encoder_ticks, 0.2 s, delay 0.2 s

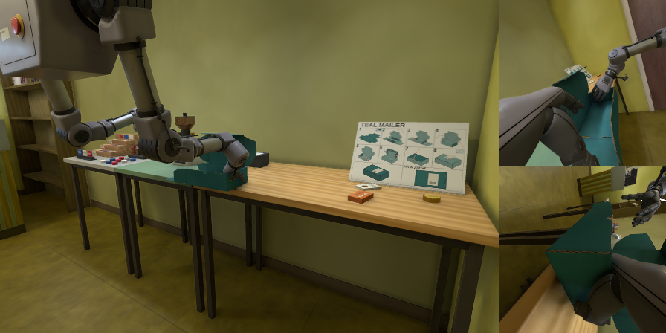R joints 11 -5 79 38 -50 -116, 586 -140 806, 72 -9 -68, 10 99 -2, 13, tips 14 33 123, 22 61 125, 5 61 125, -12 62 122, -31 62 109. L joints 14 16 93 71 -82 -48, 502 183 921, -4 -44 -90, -52 77 -36, 96, tips 15 10 124, 26 -103 125, 5 -105 126, -16 -105 122, -39 -99 105. Torso joints 692. Base. Camera -335 -777 1110, 83 52 -21, 53 -85 -2
2173,1987,2950,2475,1484,726,13,14,33,123,22,61,125,5,61,125,-12,62,122,-31,62,109,2205,2230,3111,2861,1114,1506,96,15,10,124,26,-103,125,5,-105,126,-16,-105,122,-39,-99,105,692,0,0,2048

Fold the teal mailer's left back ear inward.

2173,1994,3051,2459,1348,793,24,15,27,124,22,68,125,5,68,125,-12,67,122,-32,68,109,2184,2204,3164,2795,1075,1371,96,15,11,124,26,-105,125,5,-105,125,-16,-105,122,-40,-101,104,692,0,0,2048
